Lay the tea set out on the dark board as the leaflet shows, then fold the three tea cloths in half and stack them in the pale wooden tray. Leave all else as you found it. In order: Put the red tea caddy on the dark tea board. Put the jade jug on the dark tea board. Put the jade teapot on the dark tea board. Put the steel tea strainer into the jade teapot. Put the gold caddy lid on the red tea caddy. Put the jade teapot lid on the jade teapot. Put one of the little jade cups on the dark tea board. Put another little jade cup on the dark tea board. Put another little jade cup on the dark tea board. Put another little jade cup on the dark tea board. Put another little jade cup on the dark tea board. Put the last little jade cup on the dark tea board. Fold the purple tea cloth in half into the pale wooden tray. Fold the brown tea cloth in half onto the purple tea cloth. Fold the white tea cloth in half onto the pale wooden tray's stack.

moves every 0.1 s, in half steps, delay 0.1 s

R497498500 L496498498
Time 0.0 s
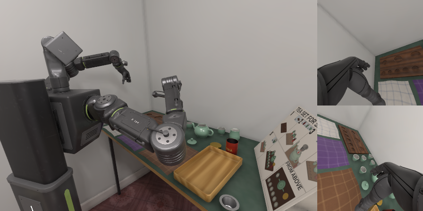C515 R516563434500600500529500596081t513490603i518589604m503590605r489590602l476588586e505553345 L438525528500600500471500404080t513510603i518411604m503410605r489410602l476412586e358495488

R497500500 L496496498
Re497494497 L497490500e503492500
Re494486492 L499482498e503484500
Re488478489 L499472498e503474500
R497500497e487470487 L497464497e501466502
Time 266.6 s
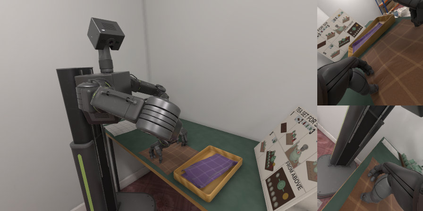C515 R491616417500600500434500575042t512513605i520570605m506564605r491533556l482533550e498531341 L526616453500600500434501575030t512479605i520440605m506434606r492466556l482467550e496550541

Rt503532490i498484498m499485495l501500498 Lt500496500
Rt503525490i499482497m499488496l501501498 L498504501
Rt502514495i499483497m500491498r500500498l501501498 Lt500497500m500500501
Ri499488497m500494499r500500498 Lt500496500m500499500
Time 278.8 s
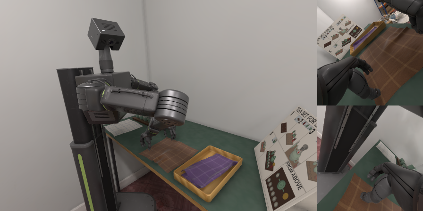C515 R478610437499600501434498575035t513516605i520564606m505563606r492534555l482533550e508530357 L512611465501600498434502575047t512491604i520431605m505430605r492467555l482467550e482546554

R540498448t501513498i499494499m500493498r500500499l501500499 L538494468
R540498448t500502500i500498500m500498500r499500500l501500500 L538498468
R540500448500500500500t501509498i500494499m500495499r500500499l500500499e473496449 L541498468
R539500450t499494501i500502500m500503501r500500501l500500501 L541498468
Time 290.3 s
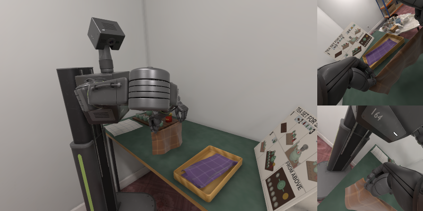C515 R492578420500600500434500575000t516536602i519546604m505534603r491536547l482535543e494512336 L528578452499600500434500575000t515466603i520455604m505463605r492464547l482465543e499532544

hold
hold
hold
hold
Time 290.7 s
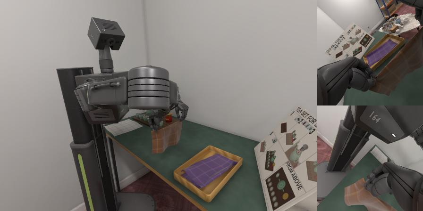C515 R492576420500600500434500575000t516536602i519546604m505534603r491536547l482535543e494512336 L528577452499600500434500575000t515466603i520455604m505463605r492464547l482465543e500532544

hold
hold
hold
hold
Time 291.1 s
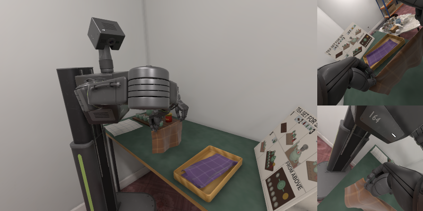C515 R492576420500600500434500575000t516536602i519546604m505534603r491536547l482535543e494512336 L528577452500600500434500575000t515466603i520455604m505463605r492464547l482465543e500532544

hold
hold
hold
hold
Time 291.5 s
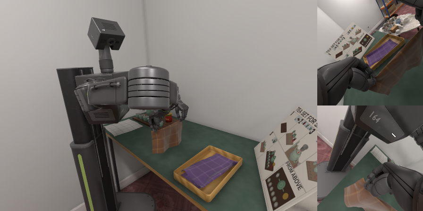C515 R492576420500600500434500575000t516536602i519546604m505534603r491536547l482535543e494512336 L528577452499600500434500575000t515466603i520455604m505463605r492464547l482465543e500532544

hold
hold
hold
hold
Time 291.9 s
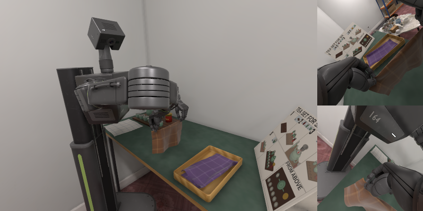C515 R492576420500600500434500575000t516536602i519546604m505534603r491536547l482535543e494512336 L528577452499600500434500575000t515466603i520455604m505463605r492464547l482465543e500532544

hold
hold
hold
hold
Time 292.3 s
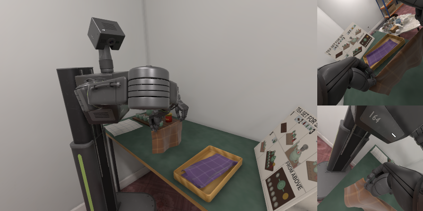C515 R492576420500600500434500575000t516536602i519546604m505534603r491536547l482535543e494512336 L528577452499600500434500575000t515466603i520455604m505463605r492464547l482465543e500532544

hold
hold
hold
hold
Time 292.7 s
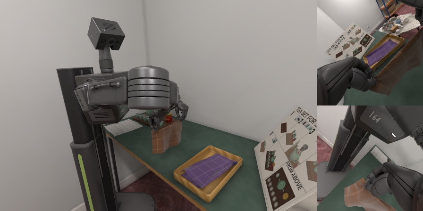C515 R492576420500600500434500575000t516536602i519546604m505534603r491536547l482535543e494512336 L528577452499600500434500575000t515466603i520455604m505463605r492464547l482465543e500532544

hold
hold
hold
hold
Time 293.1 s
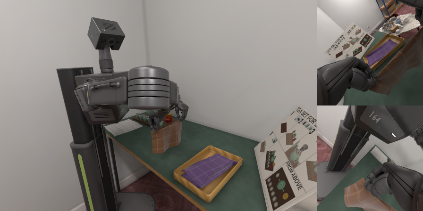C515 R492576420500600500434500575000t516536602i519546604m505534603r491536547l482535543e494512336 L528577452499600500434500575000t515466603i520455604m505463605r492464547l482465543e500532544

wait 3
R502502496 L502500496
R506504492 L506502492
R514506486 L514504489
R520508481 L520508483
R528510477 L526510478
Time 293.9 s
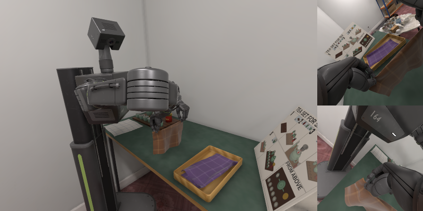C515 R493577419500600500434500575000t516536602i519546604m505534603r491536547l482535543e494512335 L530577451499600500434499575000t515466603i520455604m505463605r492464547l482465543e501532543

R532512473 L534512475
R534514472 L537512472
R537516472 L537514472
R537516469e494508492 L535514471500500497500
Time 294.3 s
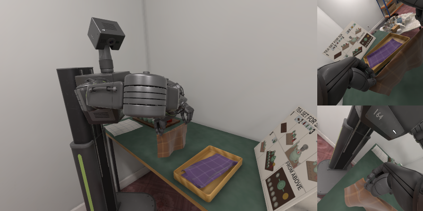C515 R500580414500600500434500575000t516536602i519546604m505534603r491536547l482535543e491515333 L537580446499600500434499575000t515466603i520455604m505463605r492464547l482465543e505534537

R537514469e494506492 L537512469
R537514469e495506494 L537512469
R537512469500500497500e494508492 L537510469
R536512468e494508492 L536510468
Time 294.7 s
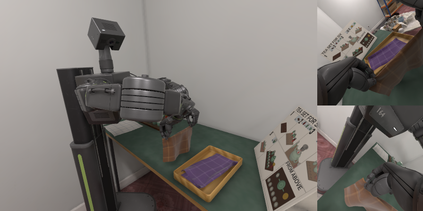C515 R506582409500600500434500575000t516536602i519546604m505534603r491536547l482535543e491516332 L542582441500600501434499575000t515466603i520455604m505463605r492464547l482465543e508535533

R534510466 L536508468
R534510466 L534508466
R536508465 L534508466
R535506463 L533506465
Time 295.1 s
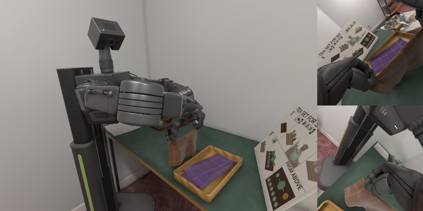C515 R513584403500600500434500575000t516536602i519546604m505534603r491536547l482535543e489518330 L549584435500600501434499575000t515466603i520455604m505463605r492464547l482465543e513536525

R533504462 L535506463
R532504463 L533504462
R532506463 L532506463
R532508463 L532508463
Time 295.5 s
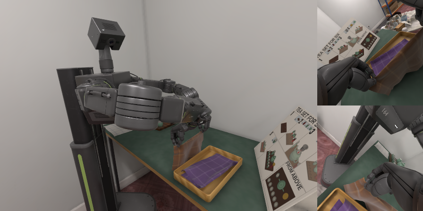C515 R518585397500600500434500575000t516536602i519546604m505534603r491536547l482535543e488519329 L554585429500600501434499575000t515466603i520455604m505463605r492464547l482465543e515537519

R533510465 L532510466e515500456
R532516466 L530516467
R527522470e509510508 L527522470
R521528475e510508509 L522526476
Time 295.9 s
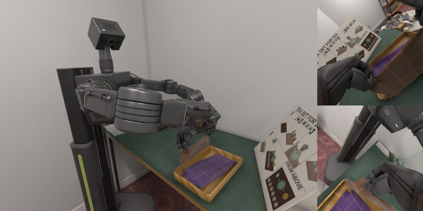C515 R523587391500600500434500575000t516536602i519546604m505534603r491536547l482535543e488521329 L560587423500600501434499575000t515466603i520455604m505463605r492464547l482465543e517537512

R514530483 L514528483
R509526490 L508524491
R503518495 L505518493
L503510497
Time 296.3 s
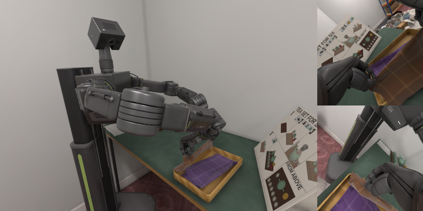C515 R526592387500600500434500575000t516536602i519546604m505534603r491536547l482535543e489522330 L562592420500600501434499575000t515466603i520455604m505463605r492464547l482465543e518539507

R500504500
hold
hold
hold
hold
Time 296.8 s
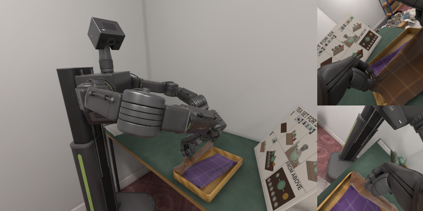C515 R526593387501600500434500575000t516536602i519546604m505534603r491536547l482535543e489523330 L563593419500600500434500575000t515466603i520455604m505463605r492464547l482465543e518540506

hold
R497496503 L497498503
L497498505
hold
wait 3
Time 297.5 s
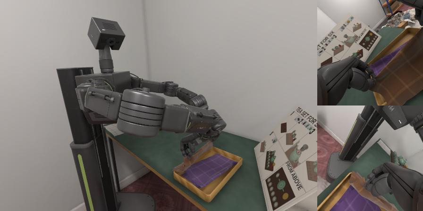C515 R526593387501600500434500575000t516536602i519546604m505534603r491536547l482535543e489523330 L563593420500600500434500575000t515466603i520455604m505463605r492464547l482465543e518540506

R500500500 L500500500499500498500
R502504499499500498500 L503504497
R505508496497500497500 L505508493497500497500
R508512491495500497500 L509512490495500497500
R510516487495500497500 L511516485493500495500
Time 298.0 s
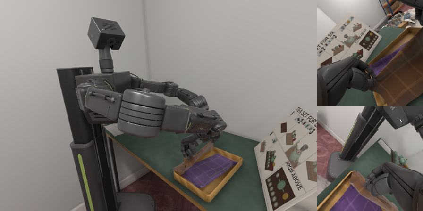C515 R527594387502600499434502575000t516536602i519546604m505534603r491536547l482535543e489523330 L564594419501600500434501575000t515466603i520455604m505463605r492464547l482465543e518541506

R513518484493500495500 L514518483493500495500
R514520483494500492500 L516520482494500492500
R514522483494500492500 L516522482494500492500
R514522483492500494500 L516522482494500492500
